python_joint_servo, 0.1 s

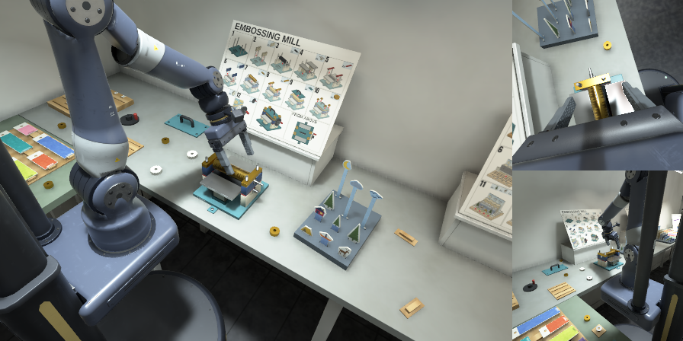R joints 10 12 115 -35 53 100, 356 -157 138, 1 -46 -89, -100 -2 0, 89. Torso joints 454. Base. Camera -202 -535 702, 65 38 -66, 54 -84 5
arm.servo_j([0.181, 0.206, 2.000, -0.604, 0.923, 1.741])
arm.gripper.move(0.089)
torso.move(0.454)
base.move(0.000, 0.000, 0.000)

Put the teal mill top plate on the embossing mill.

arm.servo_j([0.018, 0.130, 2.018, -0.500, 1.037, 1.802])
arm.gripper.move(0.049)
